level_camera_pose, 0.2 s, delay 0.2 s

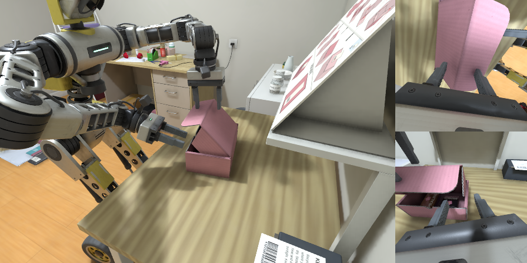R -53 354 537, 93 36 -12, -7 -14 -99, 59. L 32 294 650, 8 100 -2, -96 8 26, 64. Base. Camera 473, -1 52 85, 100 1 0
R487589384593536488493486401059 L508573412508600498404508526064 B500500500

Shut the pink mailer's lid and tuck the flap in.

R485587381577562515538475411059 L508574412508600498404508526064
